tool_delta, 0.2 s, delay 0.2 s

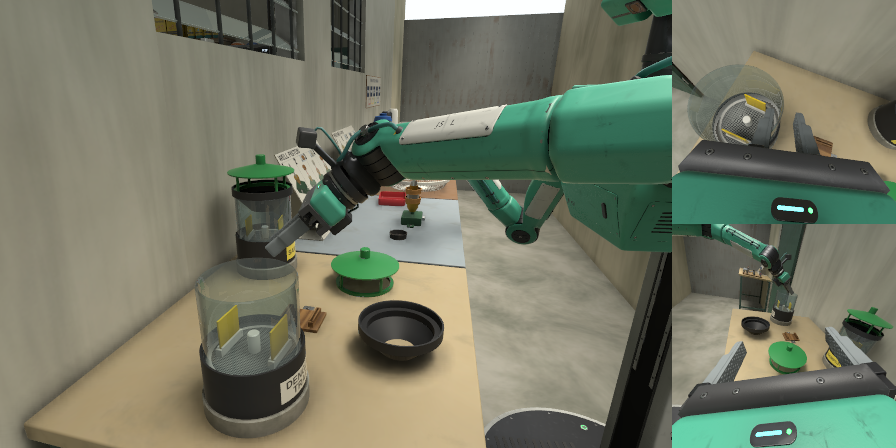R 262 178 1071, -52 7 -85, -79 -40 46, 110. L -90 221 570, -76 65 3, 4 0 100, 27. Base. Camera 1290, 0 32 95, 100 1 0

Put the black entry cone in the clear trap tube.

R500500500 L441542451503500498500 B500500500
